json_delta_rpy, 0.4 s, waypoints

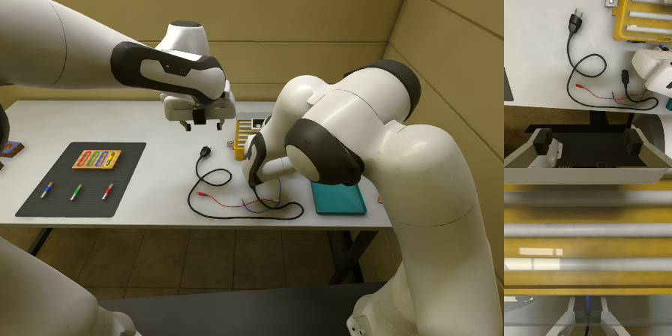R 625 -122 52, 45 -4 -89, -8 -100 0, 8. L 542 102 270, 0 0 -100, 0 -100 0, 80. Camera -85 -5 735, 69 -4 -72, -6 -100 0

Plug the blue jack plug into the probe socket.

{"right": {"position": {"x": 6.9, "y": -1.5, "z": 1.9}, "rotation": {"roll": 0.2, "pitch": -0.7, "yaw": -0.2}, "grip": 0.00}, "left": {"position": {"x": 0.4, "y": -0.1, "z": -0.2}}}
